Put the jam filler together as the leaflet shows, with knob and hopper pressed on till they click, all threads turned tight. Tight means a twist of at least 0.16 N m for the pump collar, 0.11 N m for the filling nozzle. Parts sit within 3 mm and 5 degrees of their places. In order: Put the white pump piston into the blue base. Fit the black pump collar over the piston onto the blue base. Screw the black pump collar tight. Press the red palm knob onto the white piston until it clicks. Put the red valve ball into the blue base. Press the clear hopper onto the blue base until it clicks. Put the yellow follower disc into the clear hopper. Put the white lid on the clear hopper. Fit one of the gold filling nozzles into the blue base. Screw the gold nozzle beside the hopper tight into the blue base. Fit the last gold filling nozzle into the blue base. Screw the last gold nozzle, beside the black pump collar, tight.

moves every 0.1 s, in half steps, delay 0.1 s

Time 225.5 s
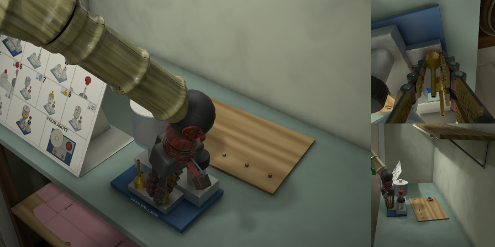C538 R487687431484594531412500453024e423550384

R496498500499592502500
R496498500499594502500
R496498500498592504500e469478508
R494498499498592504500
R494498499501588503500
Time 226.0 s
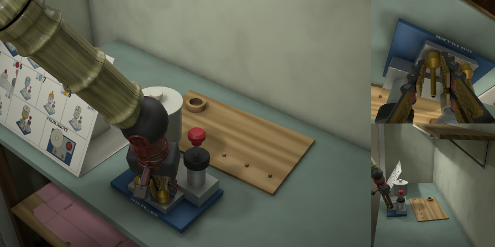C538 R488687431513594532407500537024e413542384

R492498498501582503500
R492498498501564503500
R492498498503540504500
R492498498503524504500
R492498498501518503500
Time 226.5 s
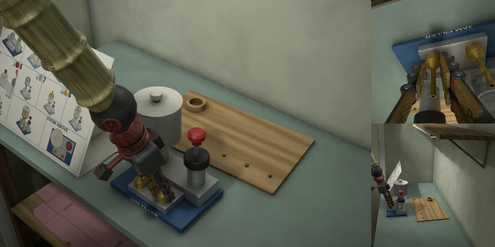C538 R488687431529594520443500582024e417533392

R494498499501518503500
R494496499501518503500
R493496501501518503500
R493496501501518503500
R493496501501518503500
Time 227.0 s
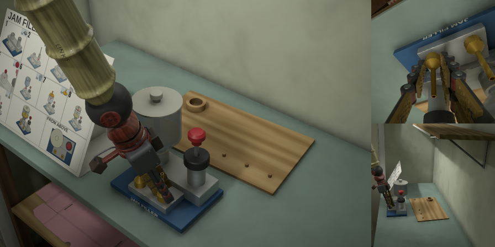C538 R488687431532594515459499591024e428525401

R493496501501520503500
R493496501501528503500
R493496501502538501500
R493496501502542501500
R493496501502542501500
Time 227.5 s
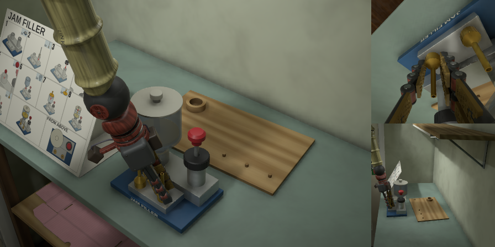C538 R488687431534594506482500598024e433523408

R493496501502546501500
R493496501502550501517
R493496501502536501500
hold
hold
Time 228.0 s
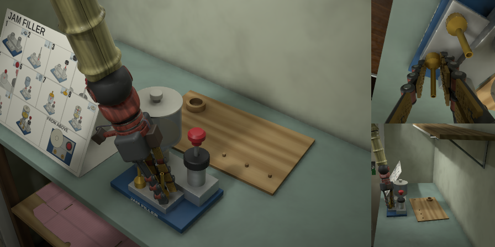C538 R487687431533594492524500597027e432523414

hold
hold
hold
R499498497501482498500
R497496496501458498500
